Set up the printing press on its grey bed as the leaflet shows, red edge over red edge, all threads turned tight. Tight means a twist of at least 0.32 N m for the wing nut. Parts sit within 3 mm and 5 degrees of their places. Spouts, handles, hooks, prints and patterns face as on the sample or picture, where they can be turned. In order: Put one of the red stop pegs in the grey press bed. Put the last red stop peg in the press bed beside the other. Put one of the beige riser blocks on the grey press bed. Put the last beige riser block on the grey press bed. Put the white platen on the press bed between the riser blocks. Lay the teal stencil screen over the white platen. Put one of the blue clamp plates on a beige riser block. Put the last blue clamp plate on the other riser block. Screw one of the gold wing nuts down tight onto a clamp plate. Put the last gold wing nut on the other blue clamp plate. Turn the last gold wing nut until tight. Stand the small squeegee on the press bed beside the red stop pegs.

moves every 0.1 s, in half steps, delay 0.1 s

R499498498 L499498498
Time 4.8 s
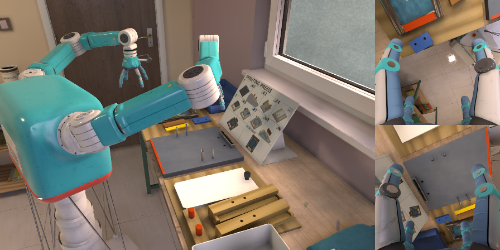C529 R516613499500600500434500575126t500427623i572500623m500572623r428500623e505570428 L431618578501600500566500425126t500573623i573500623m500427623r427500623e361575595

hold
Re500496500 Le500496500
R497498499e502492499 L497498499e498492501
R497498499e501488497 Le498488501
Re501484497 Le498486501
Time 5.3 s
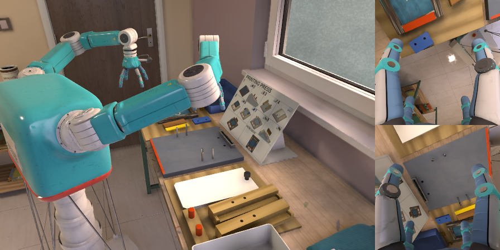C529 R516613499500600499434500575126t500427623i572500623m500572623r428500623e505569428 L431618578501600500566499425126t500573623i573500623m500427623r427500623e361574595

Re504482499 Le499484503
Re504480499 Le499480503
Re504478499 Le499478503
Re502476499 Le498478501
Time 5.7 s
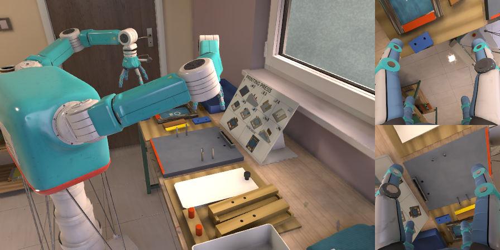C529 R516613499500600499434500575126t500427623i572500623m500572623r428500623e505565427 L431618578501600500566500424126t500573623i573500623m500427623r427500623e360570595

Re502478499 Le498480501
Re502480499 Le500480500
Re502480499 Le500480500
Re502480499 Le501482502
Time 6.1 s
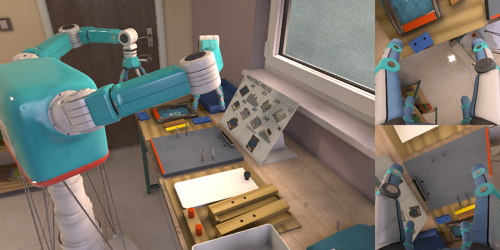C529 R516614499500600499434500575126t500427623i572500623m500572623r428500623e506560427 L431618579501600500566500425126t500573623i573500623m500427623r427500623e360565595

R500496500e503480501 Le501484502
Re501482502 L499496498
hold
Re500498500 L497496499e500494500
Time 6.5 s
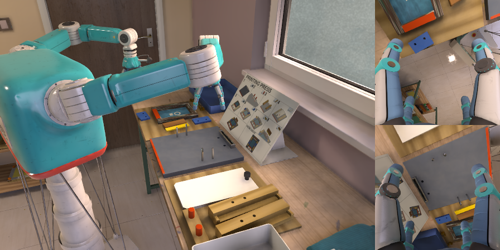C529 R516614499500600499434500575126t500427623i572500623m500572623r428500623e506555427 L431618578501600500566500424126t500573623i573500623m500427623r427500623e360562596

hold
hold
hold
hold
B503500503
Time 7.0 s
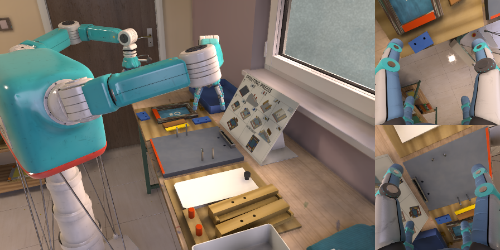C529 R516614499500600500434500575126t500427623i572500623m500572623r428500623e506555427 L431618578501600500566500424126t500573623i573500623m500427623r427500623e360561596

B512500515
R500496500 B525501534
R502500506 B537502549
R501500508 L501502508 B541502554
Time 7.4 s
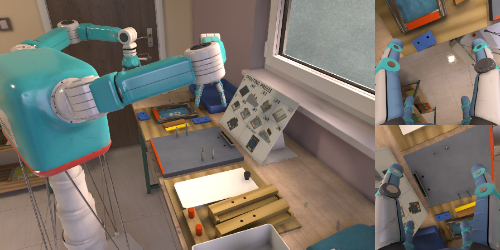C529 R518613507500600500431500572126t500427623i572500623m500572623r428500623e512555437 L430617583501600501569500427126t500573623i573500623m500427623r427500623e359561599

B537503548
B526505527
B513507497
R500494489 L498492490 B503508478
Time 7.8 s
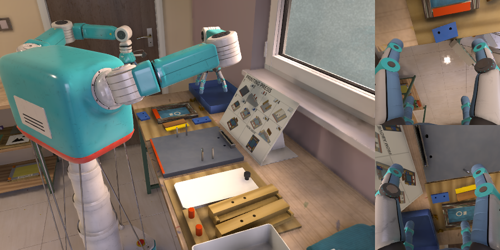C529 R522614541500600499420500560126t500427623i572500623m500572623r428500623e526555469 L422619602501600500580499440126t500573623i573500623m500427623r427500623e348561603

B500507469
L499496498 B500506462
R499498503 L501500504 B501505448
L504500499 B501504439
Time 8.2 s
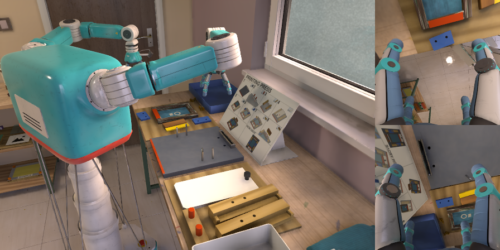C529 R526613529500600500426500567126t500427623i572500623m500572623r428500623e524555457 L432618599501600500574499433126t500573623i573500623m500427623r427500623e360561608

R500498496 B501501437
B502499443
B502496450
B502495461
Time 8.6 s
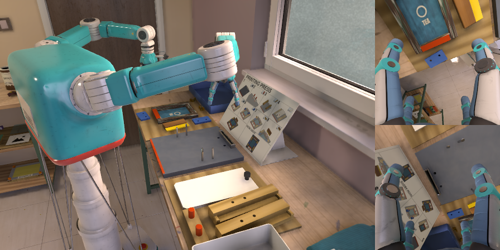C529 R532613505500600500439500579126t500427623i572500623m500572623r428500623e517555435 L452618590501600500561500420126t500573623i573500623m500427623r427500623e383561613

B502493477
R498496501
R497496503 L494496500
hold
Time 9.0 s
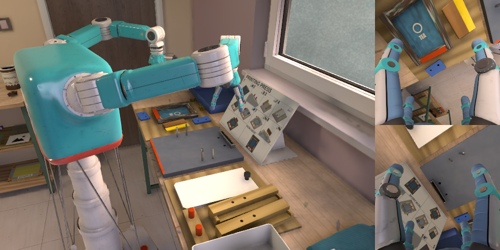C529 R534614495500600500446500584126t500427623i572500623m500572623r428500623e513555426 L461618587500600500554500416126t500573623i573500623m500427623r427500623e393561614

R497496499
hold
L500498500
hold
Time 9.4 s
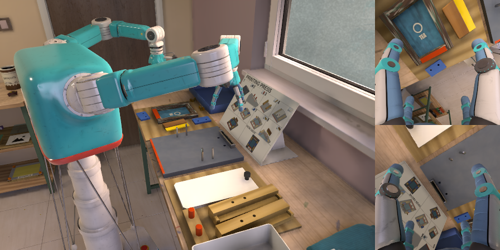C529 R534613496500600500446500584126t500427623i572500623m500572623r428500623e514555427 L461618587501600500554500416126t500573623i573500623m500427623r427500623e393561614

hold
B500500500
Ri504500498r496500498
Ri512500494r488500494
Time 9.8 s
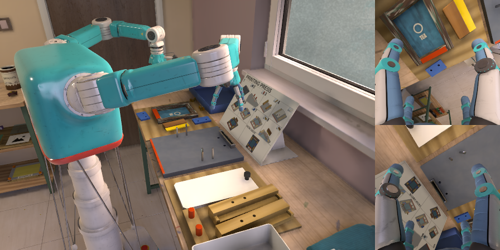C529 R534613496500600500446500584126t500427623i572500623m500572623r428500623e514555427 L462618587501600500554500416126t500573623i573500623m500427623r427500623e394561614

Ri512500494r488500494
Ri515500491r485500491
Ri513500491r487500491
Ri511500492r489500492
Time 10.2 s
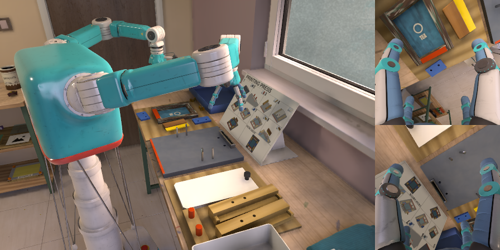C529 R534613496500600500446500584126t500427623i585500617m500572623r415500617e514555427 L461618587501600500554500416126t500573623i573500623m500427623r427500623e394561614

hold
hold
R496496495t500504500i501500499m500496500r499500499
R496498489t500512500m500488500
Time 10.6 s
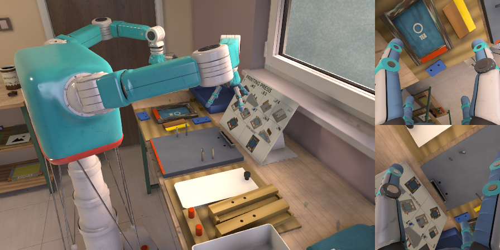C529 R534613496500600500446500584126t500427623i596500609m500572623r404500609e514555427 L461618587501600500554500416126t500573623i573500623m500427623r427500623e394561614

R490498470t500512500
R484496448t500510499m500490499
R475496426t500507500m500490500
R470496409t500505500m500489500
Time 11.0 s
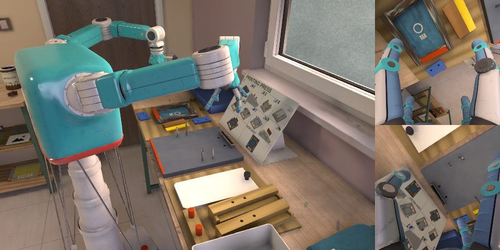C529 R532613490500600500446500584106t500440623i595500610m500560623r405500610e513555420 L461618587501600500554500416126t500573623i573500623m500427623r427500623e394561614

R466498397t500505500m500488500
R465498391t500506500m500489500
R466498393t500507500m500488500
R466502393t500508500m500488500
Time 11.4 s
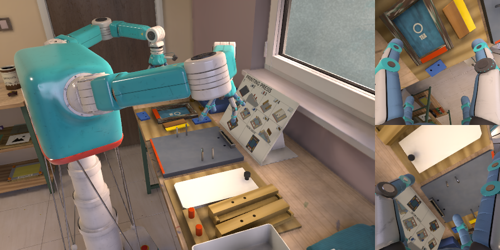C529 R526613468500600500446500584086t500448623i595500610m500547623r405500610e508553399 L461618587501600500554500416126t500573623i573500623m500427623r427500623e394561614

R465518391t500508500m500495500
R466536393t500508500m500495500
R465552391t500510500
R465562391t500504499i501500499m500491498r499500499
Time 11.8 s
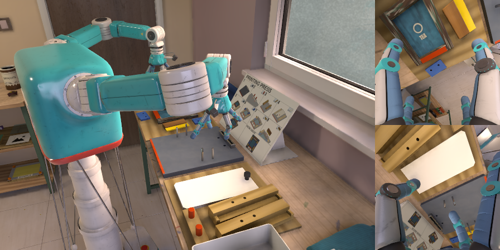C529 R518618445500600500446500584067t500457623i595500610m500537623r405500610e495552378 L461618587501600500554500416126t500573623i573500623m500427623r427500623e394561614

R465566391500502500500t500515496i499500501m500475492r501500501
R466566393t500504499i502500499m500495499r499500499
R466568393t500500501m500507502r498500498
R466568393t500496502e436488469
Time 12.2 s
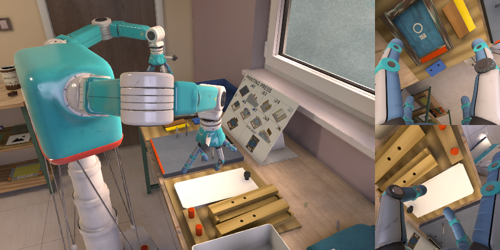C529 R511632421500600500446500584038t500470621i594500611m500521620r406500611e478550364 L461618587501600500554500416126t500573623i573500623m500427623r427500623e394561614

R468566399i502500498r497500497
R470566409
R475562426498500501500i502500498
R484554448
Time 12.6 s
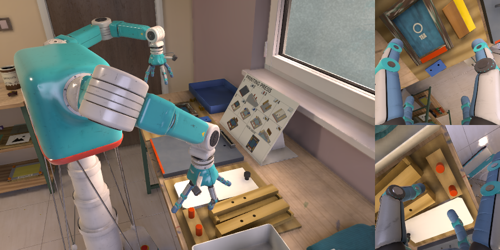C529 R504647400499600501446499584054t500466623i594500610m500533623r406500610e467547359 L461618587501600500554500416126t500573623i573500623m500427623r427500623e394561614

R491538471r498500498
R495518487
R499506496r497500497
R500500500
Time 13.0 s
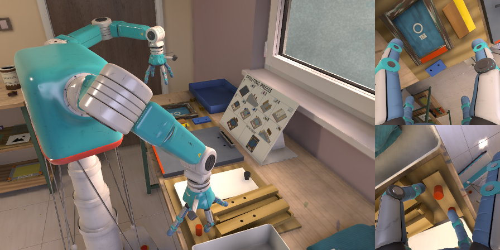C529 R502656392499600500446500584054t500466623i594500610m500534623r406500611e468548359 L461618587501600500554500416126t500573623i573500623m500427623r427500623e394561614

hold
hold
hold
hold
R498494501
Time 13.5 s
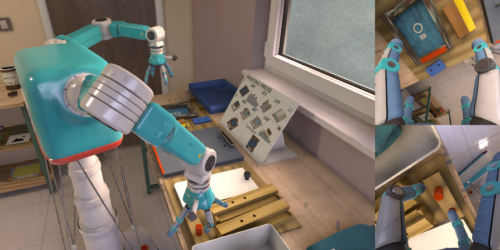C529 R502657392499600500446500584055t500466623i594500610m500534623r406500611e468548359 L461618587501600500554500416126t500573623i573500623m500427623r427500623e394561614

hold
hold
hold
R500506500t500505500i502500498m500495500r498500498
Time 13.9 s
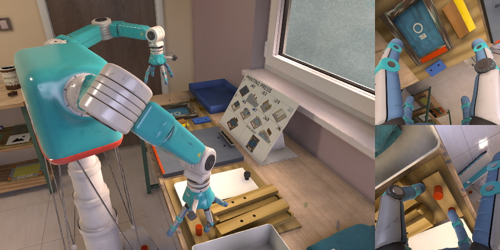C529 R501656392499600500446500584055t500466623i594500610m500534623r406500611e468548359 L461618587501600500554500416126t500573623i573500623m500427623r427500623e394561614

R501516502
R499528503501500502500t500505500m500495500
R498536501t500505500m500495500
R500532500t500505500m500495500
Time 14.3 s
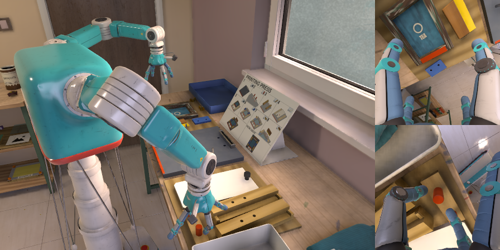C529 R502661393498600500446499584044t500471623i594500611m500529623r407500611e471550360 L461618587501600500554500416126t500573623i573500623m500427623r427500623e394561614

R498522501t500505500m500495500
R497508499t500505500m500495500
Rt500505500m500495500
Rt500505500m500495500
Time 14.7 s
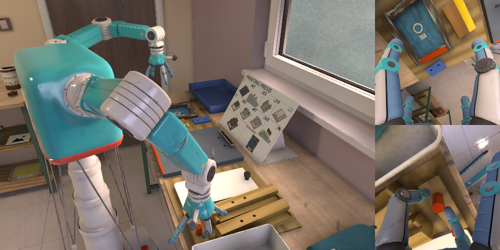C529 R501665393498600500446499584032t500478623i594500611m500523623r407500611e475552361 L461618587501600500554500416126t500573623i573500623m500427623r427500623e394561614

Rt500505500m500495500
Rt500505500m500495500
Rt500505500m500495500
Rt500505500m500494500
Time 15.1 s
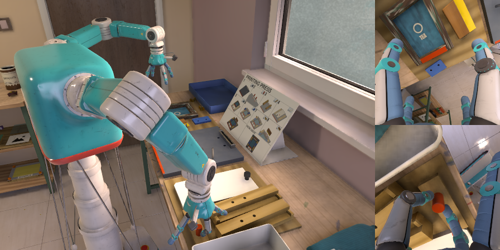C529 R501665393498600500446499584020t500484623i594500611m500518623r407500611e475552361 L461618587501600500554500416126t500573623i573500623m500427623r427500623e394561614

Rt500505500m500494500
Rt500503498m500494497
Rt500509494i500500499m500485491r499500499
Rt500515490i497500502m500477485r502500502
